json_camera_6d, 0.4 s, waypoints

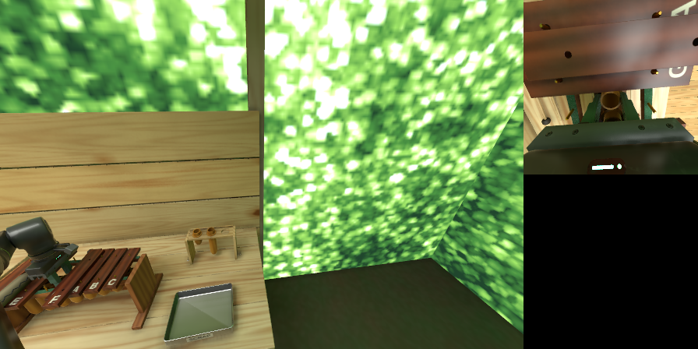R -734 387 650, 0 91 41, 14 41 -90, 34. Base. Camera 808, 0 -91 -41
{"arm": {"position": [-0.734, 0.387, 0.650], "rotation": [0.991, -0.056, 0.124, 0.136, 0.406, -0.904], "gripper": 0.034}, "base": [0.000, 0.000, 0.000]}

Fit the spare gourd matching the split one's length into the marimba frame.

{"arm": {"position": [-0.734, 0.388, 0.650], "rotation": [0.991, -0.055, 0.124, 0.136, 0.407, -0.903], "gripper": 0.048}, "base": [0.000, 0.000, 0.000]}
